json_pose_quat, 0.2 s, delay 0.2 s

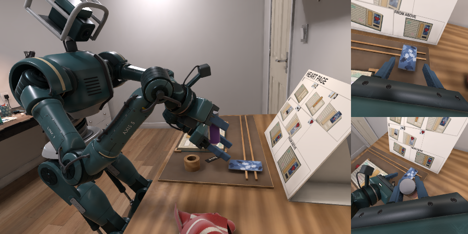R 603 -223 197, 55 55 -64, 71 -71 0, 29. L 617 -130 70, 78 -5 -62, -6 -100 0, 73. Base. Camera 641 -740 399, -27 91 -32, 96 25 -11
{"right": {"position": [0.603, -0.223, 0.197], "rotation": [0.165, -0.836, -0.344, -0.394], "gripper": 0.029}, "left": {"position": [0.617, -0.130, 0.070], "rotation": [0.012, 0.899, -0.028, 0.437], "gripper": 0.073}, "base": [0.000, 0.000, 0.000]}

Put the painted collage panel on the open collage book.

{"right": {"position": [0.603, -0.222, 0.197], "gripper": 0.019}, "left": {"position": [0.640, -0.131, 0.040], "rotation": [0.012, 0.897, -0.028, 0.440]}}
